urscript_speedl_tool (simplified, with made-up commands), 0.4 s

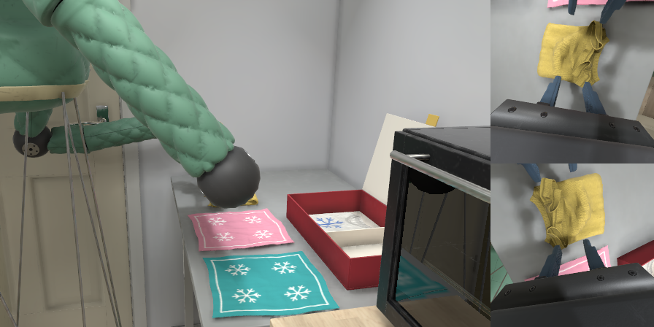R -74 429 1320, 37 89 27, 88 -42 20, 42. L -100 429 1442, 46 86 -22, -89 42 -19, 42. Base. Camera 506, 0 26 97, 100 -1 0

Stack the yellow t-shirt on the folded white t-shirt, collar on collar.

right: speedl(in_tool([-0.001, 0.084, 0.040, 0.37, 0.03, 0.09]), a=5)
right: rq_move(157)
left: speedl(in_tool([-0.007, -0.085, 0.039, -0.35, -0.04, -0.11]), a=5)
left: rq_move(157)
set_base([0.000, 0.000, 0.000])
